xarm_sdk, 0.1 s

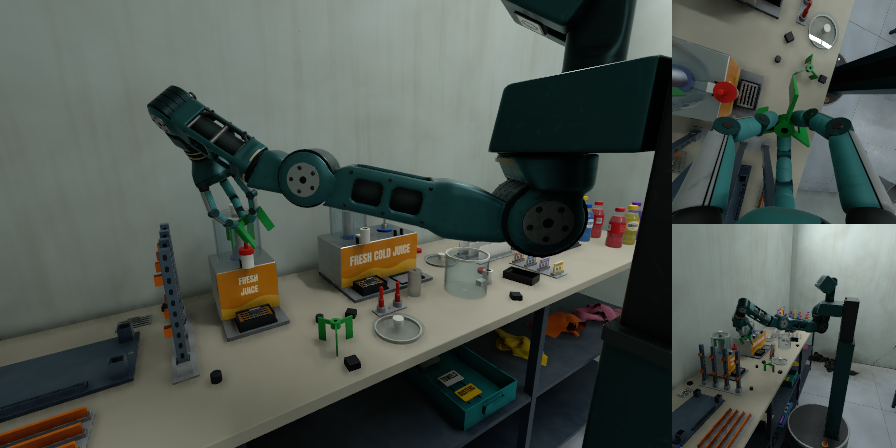R 492 342 306, -10 -38 -92, -98 22 1, 18, tips 0 -17 152, 15 9 152, -15 9 152. Base. Camera -185 466 452, 86 -45 -24, -47 -88 -4
arm.set_servo_cartesian([491.8, 341.5, 305.9, 179.1, -22.9, -102.2])
arm.set_gripper_position(101)
arm.move_thumb(0.0, -16.9, 151.7)
arm.move_index(15.0, 8.7, 152.0)
arm.move_middle(-14.8, 8.5, 152.1)
base.move(0.0, 0.0, 0.0)

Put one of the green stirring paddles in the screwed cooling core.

arm.set_servo_cartesian([524.7, 302.2, 320.6, 177.5, -20.9, -102.1])
arm.set_gripper_position(15)
arm.move_thumb(0.0, -5.1, 146.1)
arm.move_index(-0.4, 0.0, 143.4)
arm.move_middle(1.8, -0.7, 142.4)
